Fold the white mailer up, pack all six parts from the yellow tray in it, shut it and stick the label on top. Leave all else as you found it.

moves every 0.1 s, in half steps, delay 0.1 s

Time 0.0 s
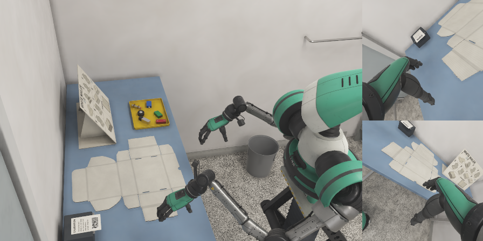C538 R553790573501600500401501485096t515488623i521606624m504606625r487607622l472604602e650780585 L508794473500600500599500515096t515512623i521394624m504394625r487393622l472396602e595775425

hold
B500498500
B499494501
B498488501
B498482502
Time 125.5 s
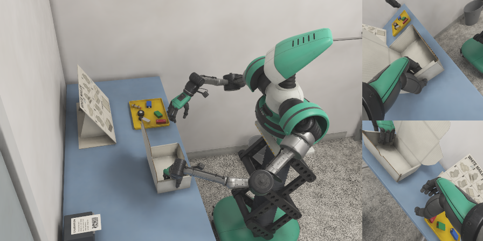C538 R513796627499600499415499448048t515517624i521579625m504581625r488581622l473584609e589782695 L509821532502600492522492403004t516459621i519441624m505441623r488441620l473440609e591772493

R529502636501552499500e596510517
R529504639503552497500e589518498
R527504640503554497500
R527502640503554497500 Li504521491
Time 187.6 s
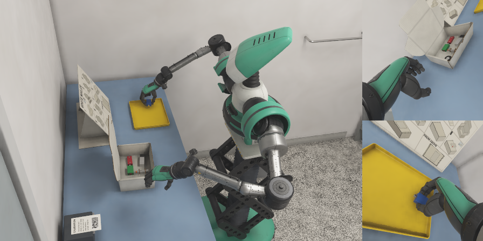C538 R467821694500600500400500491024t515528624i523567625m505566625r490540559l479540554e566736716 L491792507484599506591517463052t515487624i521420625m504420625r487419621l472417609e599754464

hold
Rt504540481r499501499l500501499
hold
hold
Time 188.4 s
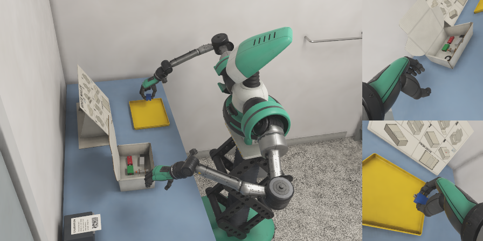C538 R468813690500600500400500491023t515528624i523566625m505566625r490543556l478542551e568735716 L491792507484599506591517463052t515487624i521420625m504420625r487419621l472417609e599754464

R521480366500498500500
R521478366500498500500
R522480367
R521482366499498499500
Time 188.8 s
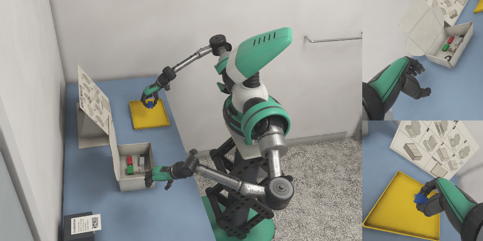C538 R472809666500600500401500489023t515528624i523566625m505566625r490543556l478542551e564737716 L491792507484599506591517463052t515487624i521420625m504420625r487419621l472417609e599754464

R521482366
R521480366500498500500
R521478366500498500500
R517480367e394518448
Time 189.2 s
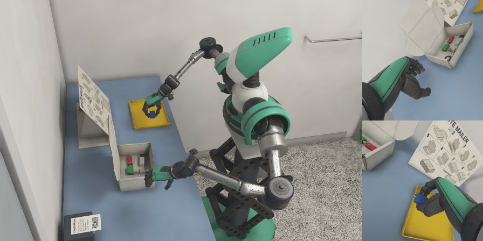C538 R477805639500600500401500488023t515528624i523566625m505566625r490543556l478542551e549740711 L491792507484599506591517463052t515487624i521420625m504420625r487419621l472417609e599754464

R511482370499496499500e391514431
R493484371t503540481e390512415
R467488374500496500500
R449492376
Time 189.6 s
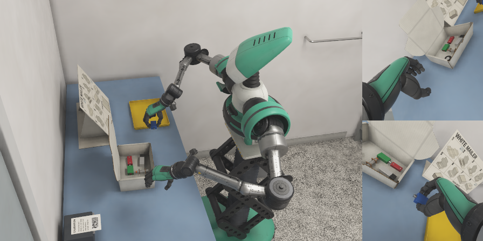C538 R479802611500600500401500487023t515528624i523566625m505566625r490543556l478542551e526743697 L491792507484599506591517463052t515487624i521420625m504420625r487419621l472417609e599754464

R442492377
R446498376499498504500e433508383
R457506373497496508500e447508383
R466510370497496511500e460512378
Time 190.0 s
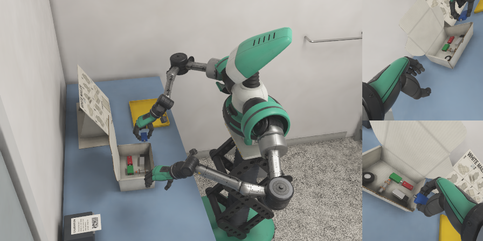C538 R468801585500600500401500485023t514528624i522566625m505566625r490543556l478542551e509746674 L491792507484599506591517463052t515487624i521420625m504420625r487419621l472417609e599754464

R467512371497498514500e471516376
R466514370496500516500e483514373
R466516370496498516500
R474530398497498517500
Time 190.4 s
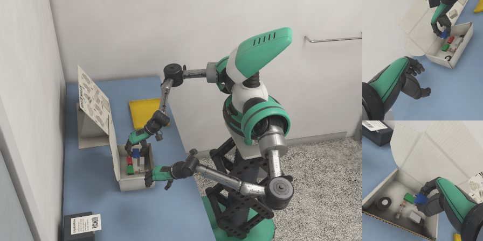C538 R461803558492600499402492484023t514528624i522566625m505566625r490543556l478542551e503748648 L491792507484599506591517463052t515487624i521420625m504420625r487419621l472417609e599754464

R490562451497500520500
R499584490496500516500
R500590506e511540494
R497574506e508528491
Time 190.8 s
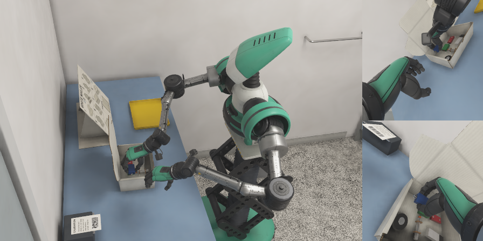C538 R458814544481598497403481484023t513528624i522566625m505566625r490543556l478542551e505755634 L491792507484599506591517463052t515487624i521420625m504420625r487419621l472417609e599754464

R499552501
R500530500
hold
R501510504500500500500
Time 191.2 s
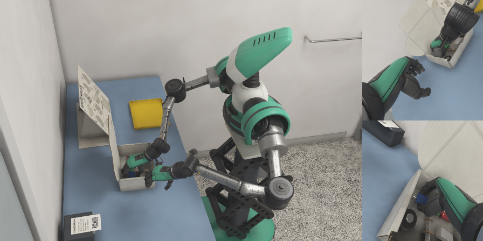C538 R458825544480598496404479484023t513528624i522566625m505566625r490543556l478542551e506759632 L491792507484599506591517463052t515487624i521420625m504420625r487419621l472417609e599754464

hold
hold
Rt503521493i499489497m500489496
Rt499500500i500499500m500499500
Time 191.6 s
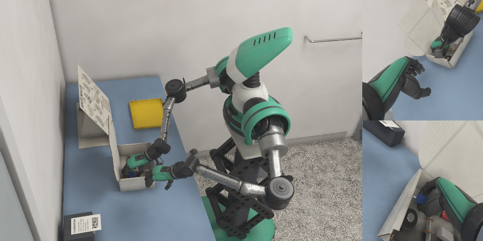C538 R458825544479598497404479484023t512528624i522566625m505567625r490543556l478542551e506760632 L491792507484599506591517463052t515487624i521420625m504420625r487419621l472417609e599754464

Rt500499500i500501500m500501500
Rt500499500i500501500m500501500
R500502503500500500500t500499500i500502500m500502500
Rt500498500i500502500m500502500
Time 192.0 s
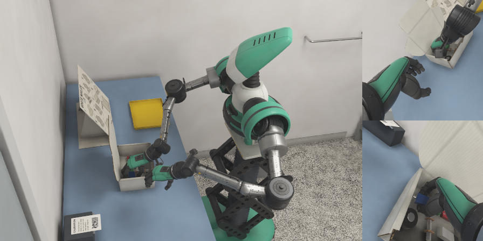C538 R458826545480598496404479484028t512526624i523568626m506569625r490543556l478542551e506760632 L491792507484599506591517463052t515487624i521420625m504420625r487419621l472417609e599754464

R499484501t500497500i500502500
R499452501
R499414501500500497500t500497500r500499501l500499501e487458513
R499390501503500489500t501499500i500499500m500499500r500499502l501498504e484444513
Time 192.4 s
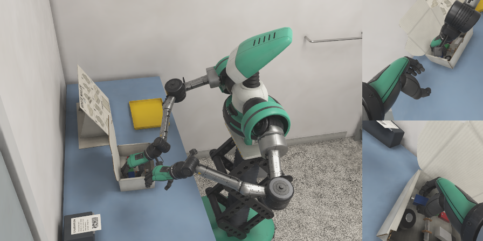C538 R458822545479598497404479484032t512523624i523570626m506571625r490543556l478542551e506758633 L491792507484599506591517463052t515487624i521420625m504420625r487419621l472417609e599754464

R499382518t502499500i501501500m500501500r500498506l500499503e485442527
R502390549500500500500m501501500r500499504l501498505e487450561
R502396575499500510500t502497500i501503500m501503500r500497504l500500503e493454583 L494506517503504506500t500498500r500503500l500503500
R502400586499500513500t501498500r500499505l500500503e500458591 L485520550507512513500t500491500i500504500m500502500
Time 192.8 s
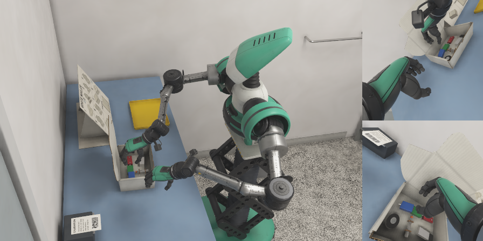C538 R458799549483598497403483483034t514522624i523571626m506571625r490541560l478540555e503747640 L491792507484599507591517463052t515487624i521420625m504420625r487419621l472417609e599754464

R500402579499500513500t501497500i500503500m500503500l500500502e506458582 L475532574510520518500t500497500i500502500r500502500
R496400566499500510500r500501503e509458568 L470536581513522521500t500496500i500505500m500505500r500505500l500505500
R489394542499500507500m500502500e507456541 L470536578513522521500t500496500i500505500m500505500r500505500l500506500
R480384511l501500501e501452504 L470536578513522521500t500496500m500505500r500505500
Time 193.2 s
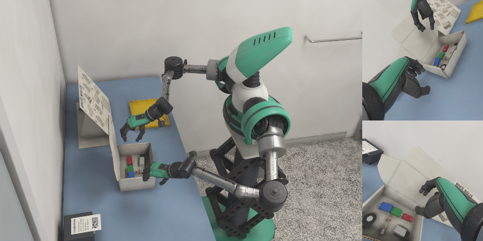C538 R457779565474596495405474484040t515519624i524574626m506574625r490540565l478540558e503739657 L486797520474595515584530454045t515482624i521423625m504422625r487423622l473421609e595762467

R469384492e499450482 L476526561510516518500t500496500i500505500m500505500r500504500l500504500
R458394483e497456466 L489516531i500502500m500501500r500503500
R433422482l500499501e497466460 Lt501488497i500506499m500503499
R404460480501500499500 Lt500499500i500502500m500502500
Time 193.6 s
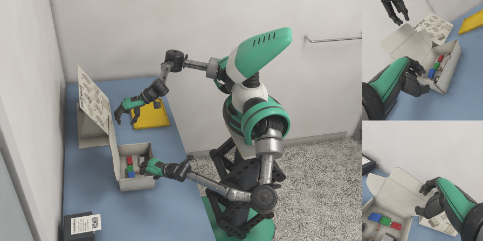C538 R451756565473596495405473484041t515519624i524575626m506575625r490540566l479540559e503729655 L481803532466591524574542448034t515477624i521429625m504428625r488429622l473427609e590772471

R409488486 Lt500495499i500503500m500502500
R448498493 Lt499505502i500499501
hold
Lt500504501
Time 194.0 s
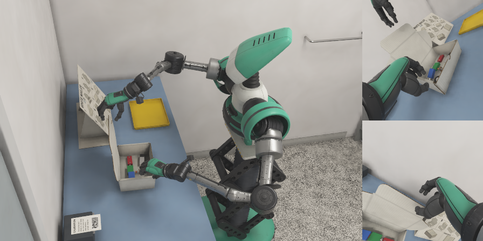C538 R435750562475597496405474484041t515519624i524575626m506575625r490540566l479539560e503727646 L480803532466591525574542448027t515472624i521432625m504430625r488429622l473428609e590772471

hold
hold
hold
R499502499 L501498501
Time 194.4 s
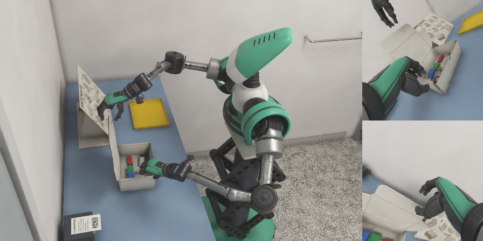C538 R435750562474596496405473484041t515519624i524575626m506575625r490540566l479539560e503727646 L481803532466591524574542448031t515476625i521430626m504430625r488429622l473428609e590772471

hold
L503498500
hold
hold
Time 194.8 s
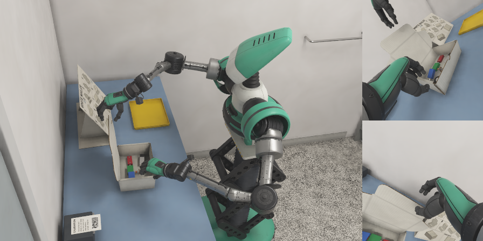C538 R435751562474596496405473484041t515519624i524575626m506575625r490540566l478539560e503727646 L481803532466591524574542448031t515476625i521430626m504430625r488429622l473428609e591772471

R500520500500500497500t500502500i500496500m500497500 L500516500
R503540500t500504500i500497500m500498500 L499530499500502500500
R503552500501502496500t501517497i499491498m500492498r500500498l500500498 L499540499
R503546500t500503500i500495500m500496500r500500501l501500500 L499536499
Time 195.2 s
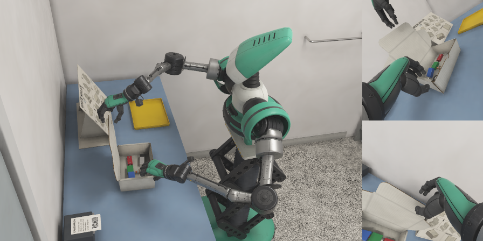C538 R435755562475597496405475484038t515520624i524572626m506573625r490540566l478539560e502729647 L481806532466591525574542447031t515476625i521430626m504430625r488429622l473428609e591772472

R503530500500500497500t500505501i500492500m500492500r500500501 L501524499
Rt499505502i501492501m500491501l500500501 L501510499
Rt500509498i500496499m500496499r500500499l500500499
Rt499500500i500498500m500499500r499500500l500501500 Lm500501502
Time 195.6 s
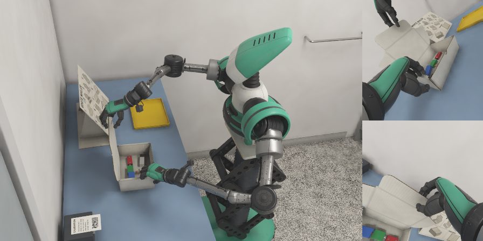C538 R436761562476597496404476484020t515529625i524563626m506565625r490540566l479539559e502732647 L481810532465590525573543447032t515476625i521430626m504429624r488429622l473428609e591774472

Rt500502500i500498500m500497500r499500500l500500501
Rt501510497i499494498m500494498r500500499l500500499 Lm499501502
Rt503526490i498487495m499487495r501500497l500500497 Lm499501501
Rt500501501i500497501m500498501r501500500l501500500
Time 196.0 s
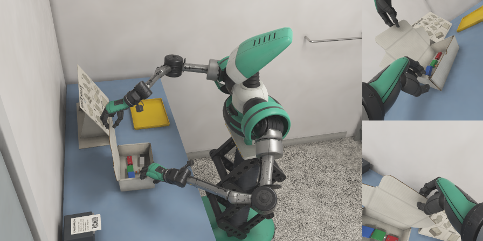C538 R436761562476597496404476484010t515535624i524559625m506560625r490540566l478539560e502732647 L481810532465590525573543447031t515476625i521430626m504430625r488429622l473428609e591774472

Rt499493502i500504501m500503502
Rt501507497i499496498m500496498r499500500l500500501
Rt504528486i497485493m499485492r500500497l500500498
Rt505535481i497481492m499481491r500500497
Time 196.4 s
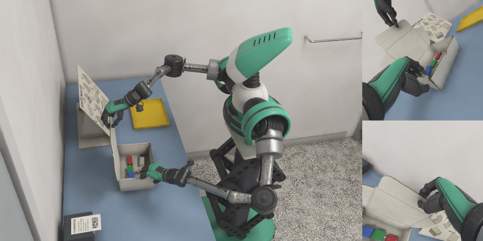C538 R436761562476597496404476484004t515539623i523557624m506558624r490540565l479539559e502732647 L481810532465590525573543447031t515476625i521430626m504430625r488429622l473428609e591774472

Rm499484492r500500497l501501497 Lm500501501
R500500500499500504500t504530483r500500497
R514504503496500530500m501484491l501501498e503504531
R531508506493502558500t505531482r500500497l500500498e506514551
